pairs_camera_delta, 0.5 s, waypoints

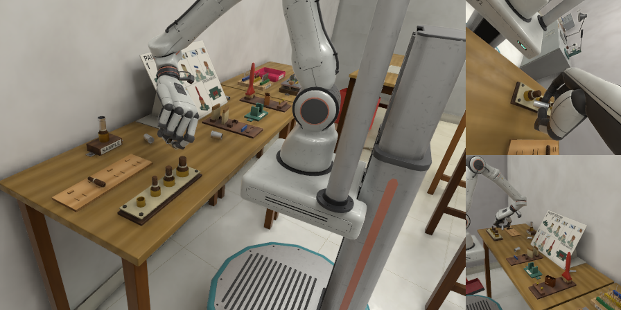R -181 -24 916, -34 93 16, 69 36 -63, 4, tips 25 48 154, 26 82 156, 9 64 89, -14 61 80, -31 59 72. Base. Camera 535, 8 -87 -49

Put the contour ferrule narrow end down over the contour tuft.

position x=-9 y=+23 z=-96 rotation rx=-16.9 ry=-13.3 rz=+13.5 grip=-4 thumb thumb_x=+2 thumb_y=+10 thumb_z=-4 index index_x=+2 index_y=-9 index_z=-5 middle middle_x=+0 middle_y=+0 middle_z=+0 ring ring_x=+0 ring_y=+0 ring_z=+0 little little_x=+1 little_y=+0 little_z=+0 | base forward=+0 left=+0 turn_left=+0.0
